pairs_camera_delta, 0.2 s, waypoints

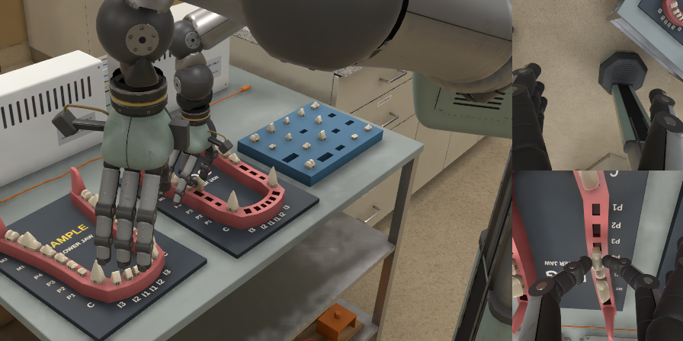R -124 15 1439, -1 81 58, -60 46 -66, 11, tips 0 -16 144, 23 94 136, 0 13 147, -23 93 137. L -131 53 795, -5 84 54, 18 -52 83, 126, tips 0 76 145, 23 -74 147, 0 -74 147, -23 -74 147. Base. Camera 882, 5 -84 -54

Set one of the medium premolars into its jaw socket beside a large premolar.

R: rotation rx=-0.1 ry=-0.1 rz=+0.1 grip=-11 thumb thumb_x=+0 thumb_y=+2 thumb_z=-1 index index_x=+0 index_y=+0 index_z=+0 middle middle_x=+0 middle_y=-4 middle_z=-2 ring ring_x=+0 ring_y=+0 ring_z=+0 | L: position x=+0 y=+0 z=+0 rotation rx=+0.0 ry=+0.0 rz=+0.0 | base forward=+0 left=+0 turn_left=+0.0
